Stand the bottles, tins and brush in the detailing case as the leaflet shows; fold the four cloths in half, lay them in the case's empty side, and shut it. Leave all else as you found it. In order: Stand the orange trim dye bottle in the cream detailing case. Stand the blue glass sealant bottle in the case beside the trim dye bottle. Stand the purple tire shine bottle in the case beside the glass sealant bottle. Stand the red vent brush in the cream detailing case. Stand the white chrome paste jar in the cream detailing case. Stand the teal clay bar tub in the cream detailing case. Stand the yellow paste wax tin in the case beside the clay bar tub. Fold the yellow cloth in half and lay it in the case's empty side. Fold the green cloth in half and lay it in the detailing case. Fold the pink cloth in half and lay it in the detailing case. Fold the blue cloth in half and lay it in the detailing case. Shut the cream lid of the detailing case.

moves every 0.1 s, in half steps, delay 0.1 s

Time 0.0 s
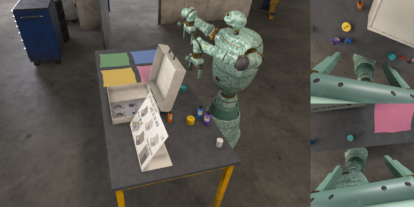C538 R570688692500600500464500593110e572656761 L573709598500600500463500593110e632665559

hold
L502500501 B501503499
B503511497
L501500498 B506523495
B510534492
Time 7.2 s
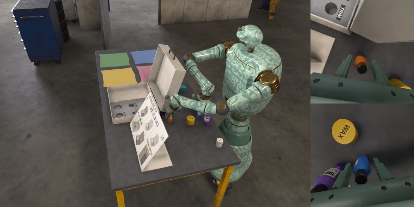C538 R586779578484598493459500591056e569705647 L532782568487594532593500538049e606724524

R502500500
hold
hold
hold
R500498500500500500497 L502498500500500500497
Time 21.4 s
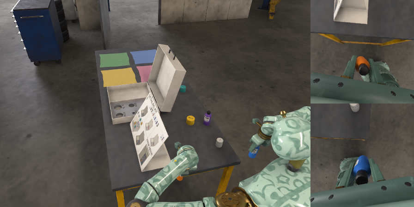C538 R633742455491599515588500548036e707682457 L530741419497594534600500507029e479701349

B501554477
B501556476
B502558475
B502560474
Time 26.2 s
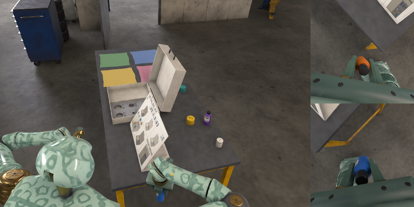C538 R506742394505599516595500468036e557682338 L409741445523594525573500431029e324701436

B500560441
B500560441
B499561441
B499559443
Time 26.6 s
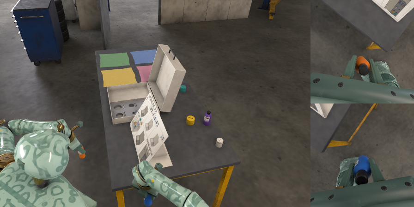C538 R494742390508599515589500454036e539682328 L406741455527594521561500421029e321701455

B500558444
B500555446
B500552449
B499550451
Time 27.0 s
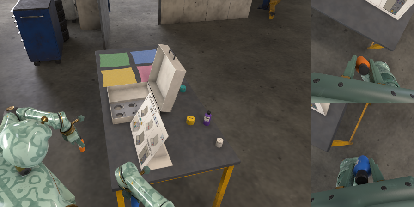C538 R478742387510599514579500439036e509682318 L404741468530594516546500411029e321701486

B499547454
B499543458
B499538463
B499534467
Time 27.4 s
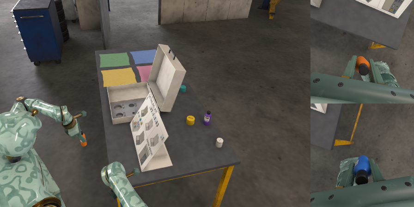C538 R468741387512598512571500430036e493682315 L404741476532594512535500406029e323701501

B499530471
B499525476
B499519481
B500514486
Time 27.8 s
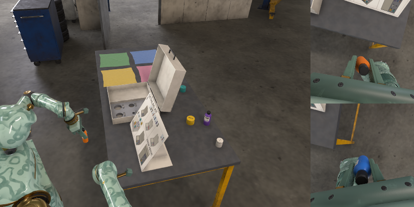C538 R461741388513599511565500424036e480682314 L405741482533594509527500404029e326701514

B500508492
B500504497
B501504499
B503508498
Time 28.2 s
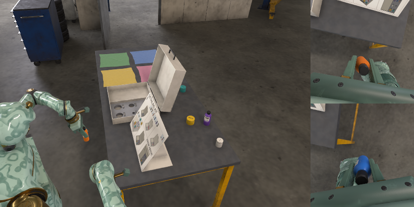C538 R459742388513599511563500422036e475682314 L405741483533594508524500403029e328701519

B506514496
B508521494
B510527492
B512533491
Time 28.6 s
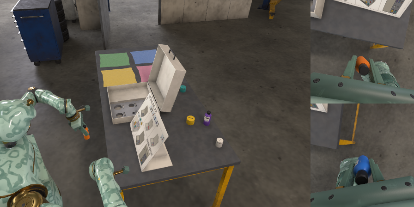C538 R458742393513599511562500421036e473682318 L405741488533594508523500403029e328701524

B515538489
B517543488
B518547486
B520552485
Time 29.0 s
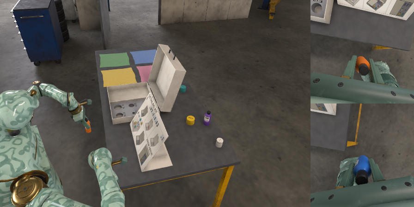C538 R454742406514599510559500420036e468682331 L405741503534594507520500402029e329701541

B522556484
B523559483
B524562482
B525565481
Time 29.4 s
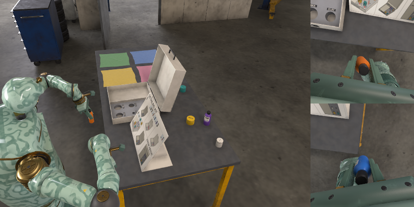C538 R450742425514599510556500417036e460682350 L405741525534594506515500401029e331701567

B526567481
B527569480
B528570480
B528570480
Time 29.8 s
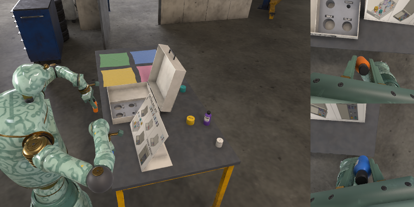C538 R446742453515599509550500413036e450682380 L407741555534594503509500400029e336701605

B528570480
B527570480
B527569480
B526567481
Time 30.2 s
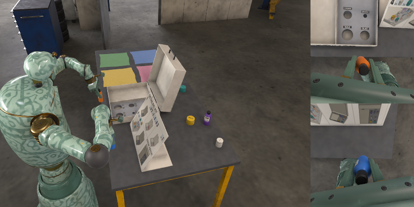C538 R443742478515599508545500411036e443682405 L411741583534594501503500400029e343701637

B526566481
B525563482
B524560483
B522557484
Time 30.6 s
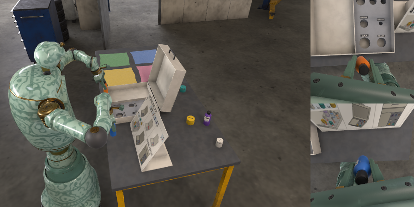C538 R442742502516599507540500408036e438682429 L416741608534594499498500400029e351701665

B520553485
B519548486
B517544487
B515539489
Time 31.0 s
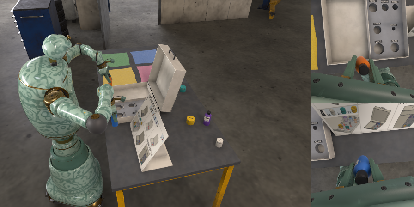C538 R443741521516599506536500407036e435682447 L421741628534594498493500400029e358701687

B513534491
B511529492
B509523493
B506516495
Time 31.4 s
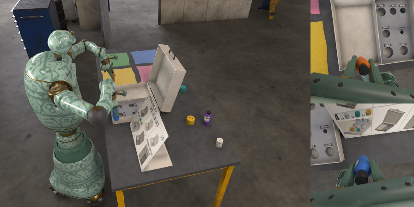C538 R443742533516599506533500406036e434682458 L424741641534594497491500400029e363701700

B504510497
hold
hold
hold
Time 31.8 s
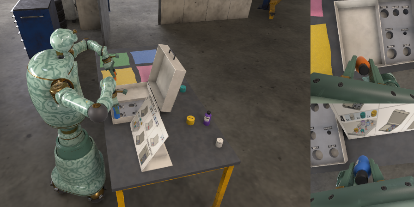C538 R444742536516599506533500405036e434682461 L425741644534594497490500401029e364701703

hold
hold
L510502492500502500500
L522504480500504500500
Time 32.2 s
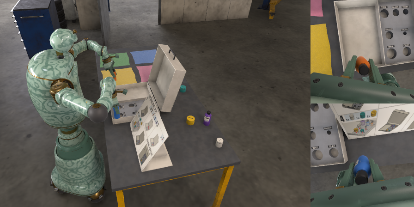C538 R444742536516599506533500406036e434682461 L425741644534594497490500401029e364701703

L542510463500508500500
L559516450500512500500
L568518442500516500500
L571518438500516500500
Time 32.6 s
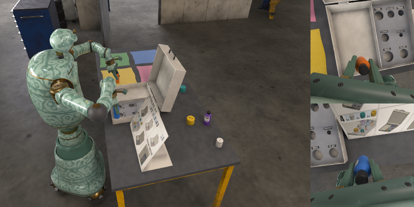C538 R443742536516599506533500405036e434682461 L433744637534594495484500401029e375704698

L573518437500516498500
L573518437500516498500
L573518437500516498500
L573518437500514500500
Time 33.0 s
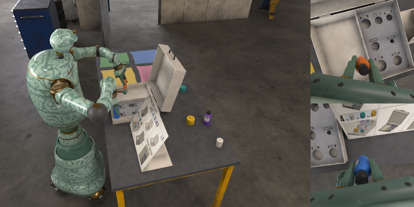C538 R444742536516599506533500406036e434682461 L449748624533594491473500404029e391710687

L573518437498514500500
L573518437498516498500
L573520437500516498500
L573518439500516498500
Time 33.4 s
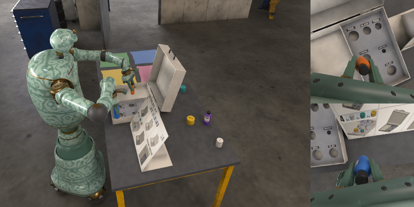C538 R444742536516599506533500405036e434682461 L467753609531594487461500408029e406714669

L573520439498516498500
L573522439498516498500
L569528440500514498500
L566534442500514498500
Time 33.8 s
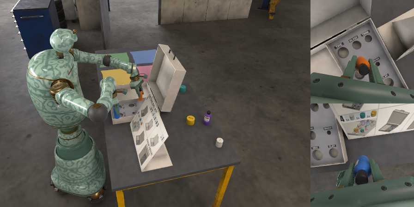C538 R444742536516599506533500405036e434682461 L480757598529594484452500412029e413715656

L562542445498514498500
L554546451498512498500
L539536465500508498500
L527522479501506496500
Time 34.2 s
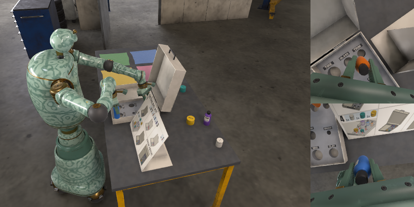C538 R444742536516599506533500405036e434682461 L493766587527594481443499417029e418715636

L514510491
hold
hold
hold
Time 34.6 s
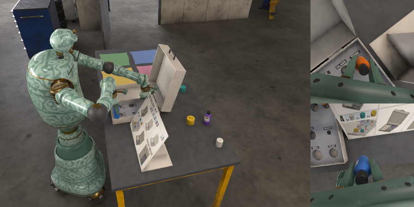C538 R444742536516599506533500406036e434682461 L497769584528594480441501419029e418714630

hold
L498502502
L498504502
L499506504
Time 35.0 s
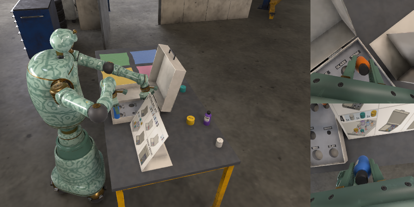C538 R444742536516599506533500406036e434682461 L497770584528594480441501419029e418715630

L499508504
L497510504
L497510504
L498510502
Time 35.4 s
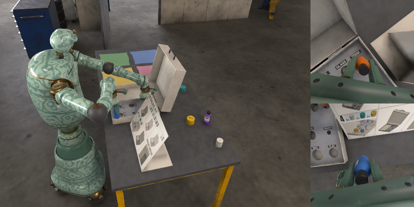C538 R444742536516599506533500406036e434682461 L497772584528594480441501419029e418716630

L498510502
L498510500
L498510500
L498510500
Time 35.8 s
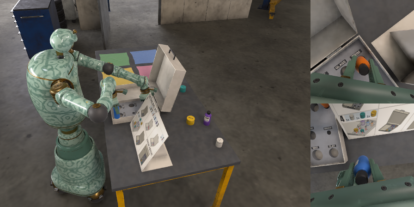C538 R444742536516599506533500406036e434682461 L497774585528594480441501419029e418717630

L500510500
L500508500
L500508500
L498510500
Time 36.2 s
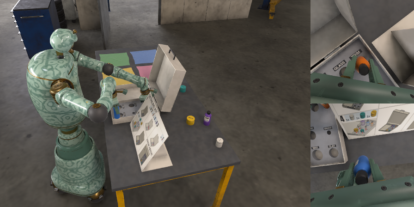C538 R444742536516599506533500406036e434682461 L497777585528594480441501419029e417718629

L498510500
L498510500
L500510500
L500510502
